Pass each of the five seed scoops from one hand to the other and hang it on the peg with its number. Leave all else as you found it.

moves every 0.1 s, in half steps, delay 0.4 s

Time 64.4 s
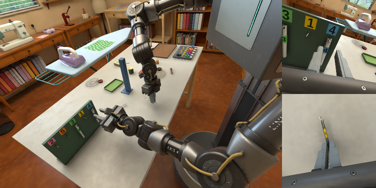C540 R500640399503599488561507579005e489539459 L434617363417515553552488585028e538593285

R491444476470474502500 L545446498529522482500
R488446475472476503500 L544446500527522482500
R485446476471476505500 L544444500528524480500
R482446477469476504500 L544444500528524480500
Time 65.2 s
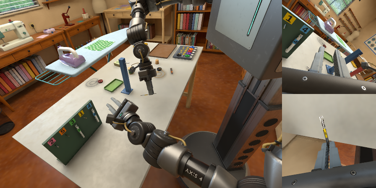C540 R497615388515586451526545586005e493530480 L456596361441502580563440549022e546586264

R479448480469482511500 L543444498521526475500
R480448478469482511500 L545444498518526477500
R482448479466482512500 L540454499517526476500
R482448479466484512500 L534462499517528476500
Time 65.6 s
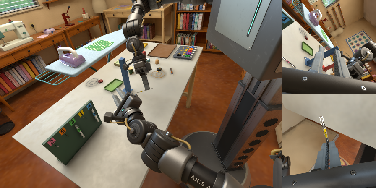C540 R493604384520573435509564576005e496529486 L465585361455496589558423526022e546583259

R482448477466484514500 L528472497513524479500
R481446475468486514500 L520480496510520482500
R483444475467488516500 L511490498506512489500
R484446478465488516500e502508501
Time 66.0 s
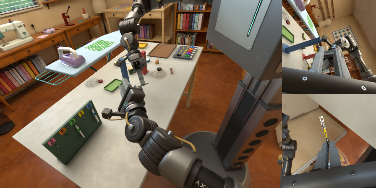C540 R489594380524561424496579562005e497529488 L473575361469491595548412507022e546580256

R489452482465490516500
R491458484467490516500
R493466489467492516500
R494474492467494516500
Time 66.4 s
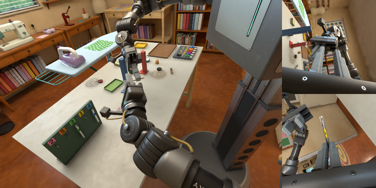C540 R485581374527542413480591537005e498532489 L477570360481486597536407494022e544578256

R498486495478498509500
hold
hold
hold
